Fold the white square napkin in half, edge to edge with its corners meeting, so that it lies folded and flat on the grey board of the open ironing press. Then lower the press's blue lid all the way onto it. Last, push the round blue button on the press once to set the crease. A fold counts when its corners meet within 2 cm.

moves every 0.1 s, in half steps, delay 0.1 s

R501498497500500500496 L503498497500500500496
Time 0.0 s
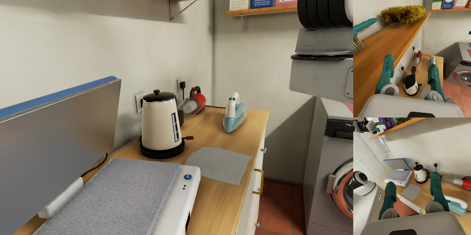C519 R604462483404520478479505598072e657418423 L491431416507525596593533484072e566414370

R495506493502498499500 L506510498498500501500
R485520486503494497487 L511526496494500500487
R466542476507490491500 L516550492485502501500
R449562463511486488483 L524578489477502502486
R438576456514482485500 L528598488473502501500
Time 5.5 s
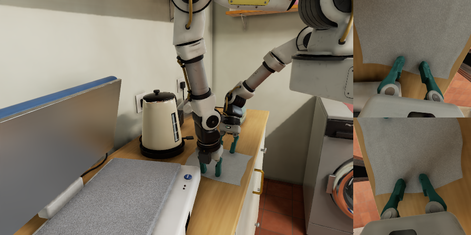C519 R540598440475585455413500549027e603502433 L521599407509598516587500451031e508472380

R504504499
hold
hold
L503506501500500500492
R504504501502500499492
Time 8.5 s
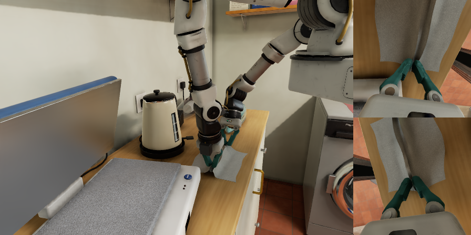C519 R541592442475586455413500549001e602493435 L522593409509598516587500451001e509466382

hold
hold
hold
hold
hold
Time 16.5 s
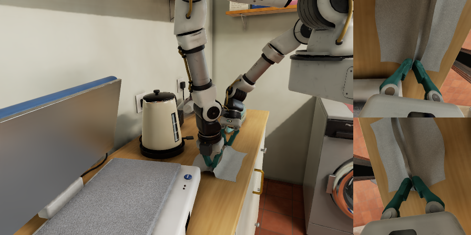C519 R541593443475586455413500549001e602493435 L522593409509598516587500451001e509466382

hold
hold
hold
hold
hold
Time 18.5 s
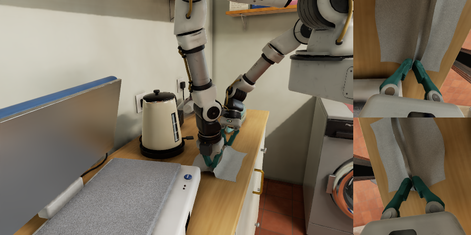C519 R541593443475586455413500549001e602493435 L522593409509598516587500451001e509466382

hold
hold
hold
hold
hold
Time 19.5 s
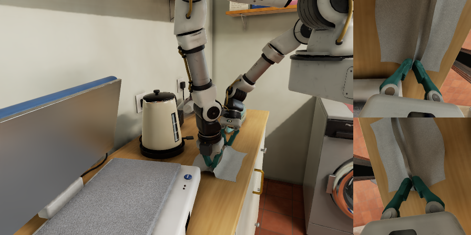C519 R541593443475586455413500549001e602493435 L522593409509598516587500451001e509466382

hold
hold
R504498499500500500532 L502498499500500500535
R504500499 L504500499
R504502499 L507500495
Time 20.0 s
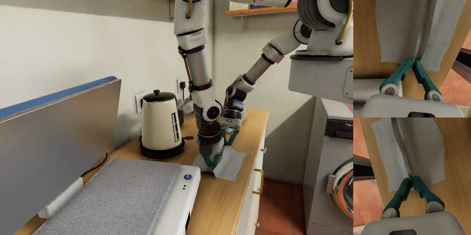C519 R541593443475586455413500549001e602493435 L522593409509598516587500451001e509466382

R505502496 L509500495
R507500495 L509500495
L509502495
R506504498 L507506495
R504512499 L504512499
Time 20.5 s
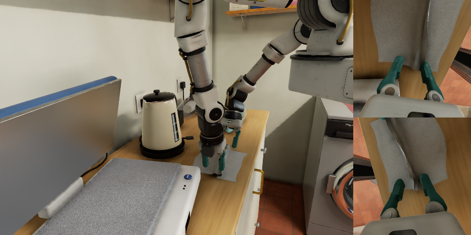C519 R541593442475586455413500549033e602493435 L523594408509598516587500451036e509467381

R504516499 L502516499
R502516499 L502516499
R502516499 L504514499
R504512499501500502507 L504512499500500500507
R503506497
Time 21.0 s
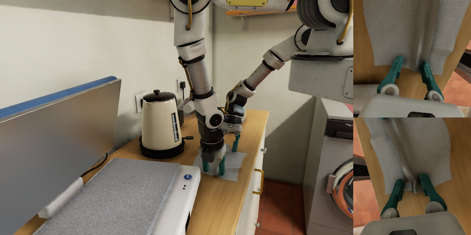C519 R541598442475586455413500549033e603499434 L524598408509598516587500451036e508472380

L502506499
hold
hold
hold
R504504499500500500509 L502504499501500502508
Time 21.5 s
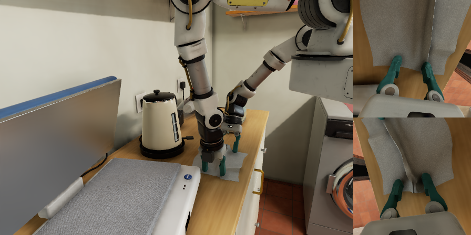C519 R541598442474585455413499549040e603500434 L523598408510598516587499451042e508472381

hold
R504504499500500500508 L504504499502500499508
hold
R506502498502500499509 L504504499501500502509
hold
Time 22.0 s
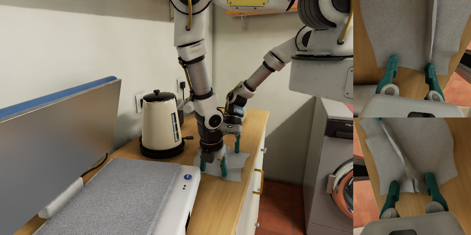C519 R541598442475585455413500549060e603501434 L523599408510598516587500451061e508472381

R502502499500500500508 L504504499501500502507
hold
R504502499
hold
L502502499
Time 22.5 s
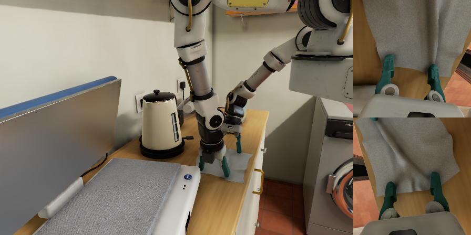C519 R541598442475585455413500549072e603501434 L524599408509598516587500451071e508473381

R504490499 L502492499
R504476499500500500490 L502478499500500500490
R501462497501500502486 L504464499500500500486
R503456497500500500468 L504456499501500502469
R503458497500500500500e499456509 L504460499
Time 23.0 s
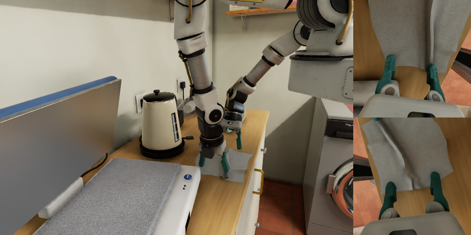C519 R541593442474585455413499549072e602495435 L524594408509598516587500451055e509468381

R504466499 L502468499
R503480501 L502480499
R502492499
hold
hold
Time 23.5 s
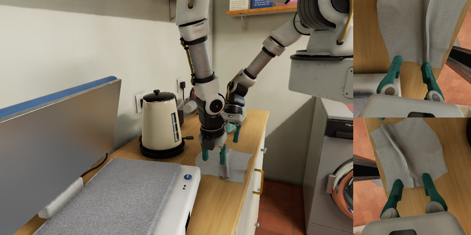C519 R541588442474585455413500549040e602487436 L524588408509598516587500451040e510462381

hold
hold
R504498499
L504500499500498500497
R503504497500498500500 L511502494500492500500
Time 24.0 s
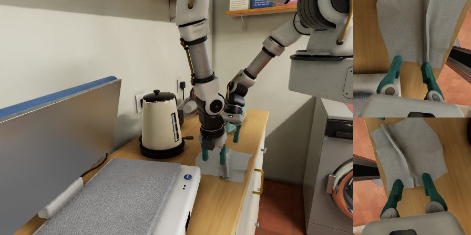C519 R542588442474585455413500549040e602487436 L524588408509598516587500451040e510462381

R503510497500498500496 L517508490500484500494
R505514496500496500500 L526514484502474499500e485538440
R507516495502494499494 L534518482502468499496e485550429
R506520494502494499500 L532520482500470500500e490552436
R504522494500496500500 L527522486500476500500e495550451
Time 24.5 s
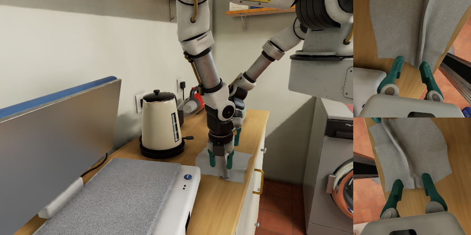C519 R542591441477586454411500545039e602491435 L529592405506598518595500470033e508469370

R504526499 L516524492500484500500
R503524501 L508524497
R502520499 L504520499
R504516499501500502504 L503516497500500500507
R504508499 L501508497
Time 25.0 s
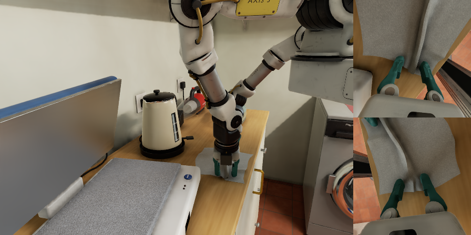C519 R542598441477586454410500544034e603499434 L532598404504598518598499479033e507479363

R504504499500500500508 L499504498500500500515
L497504499
R502504499502500499505 L497504499500500500523
L498504501
R503504497500500500505 L498504501500500500508
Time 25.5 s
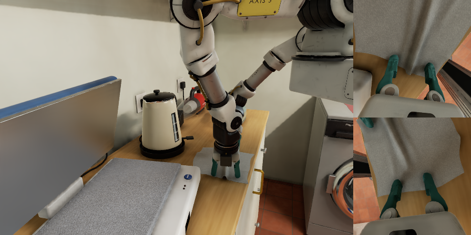C519 R542598441477586454410500544045e603500434 L532599403504598519598500479056e507479363

L498504501
R504504499500500500505 L498502501500500500509
L498504501
hold
L499502498
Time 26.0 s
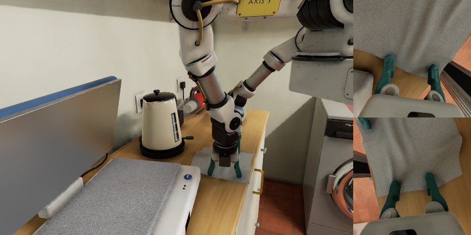C519 R542598441477586454410500544053e603500434 L531599404504598519598500479072e507480364

R504502499 L497502499
R504494499 L498492501
R504482499500500500495 L500480500500502500490
R502470499 L500470500500504500493
R504464499500498500483 L498462501500508500470
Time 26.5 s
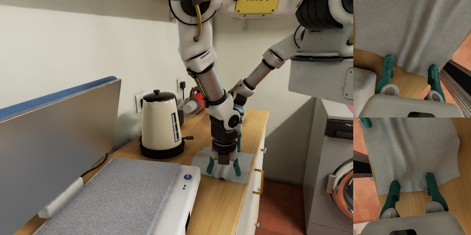C519 R542596441477586454410500544054e602498434 L530597404504598519598500478072e507477364

R504462499500496500500 L495460504500516500500
R503462501500494500476 L489464506500524500460
R503468501500494500500 L489470506500524500466
R503478501500494500500 L493478505500516500500
R504488499 L496488501500508500500
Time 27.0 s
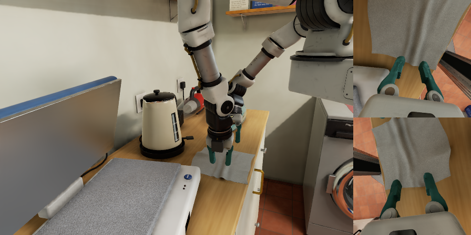C519 R542587442479586453409500541037e601489435 L528588405507598518593500463030e509465371

hold
hold
R502498499
hold
hold
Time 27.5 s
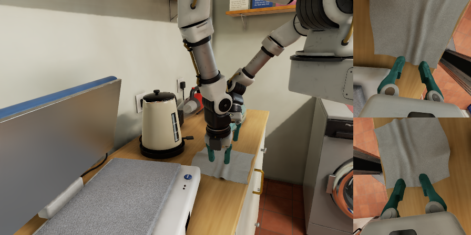C519 R542587442479586453408500540030e601488435 L527587405508598517592500461030e509462373

hold
R503514497500500500492 L503514501500502500492
R503530497500502500488 L501530502500502500488
R501538497 L499538503
R501538497 L501536502
